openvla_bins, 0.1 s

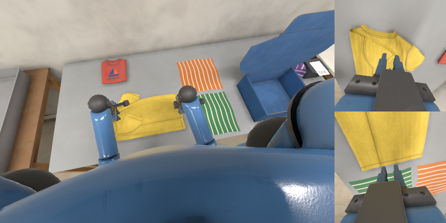R 75 -17 780, -4 25 97, -20 -95 23, 22. L -279 25 756, -3 25 97, -20 -95 24, 22. Base. Camera 1594, 0 -40 -92

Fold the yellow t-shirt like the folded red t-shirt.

126 121 132 124 129 129 58 129 119 134 124 129 128 61 128 128 128
